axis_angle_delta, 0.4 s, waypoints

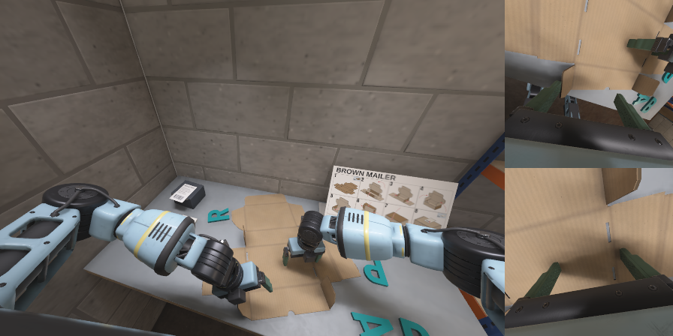R 423 -133 15, 1 0 -100, 22 -98 0, 109. L 276 35 94, 8 -38 -92, 20 -90 39, 99. Base. Camera 92 11 660, 81 9 -58, 11 -99 0

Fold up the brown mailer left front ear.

right position: -0.1 0.0 -1.3; rotation: 0.78 0.42 0.46 0.4; gripper: 10.9
left position: 1.2 -4.4 -0.8; rotation: -1.00 -0.05 0.04 1.7; gripper: 9.8
base: -0.1 0.0 0.0
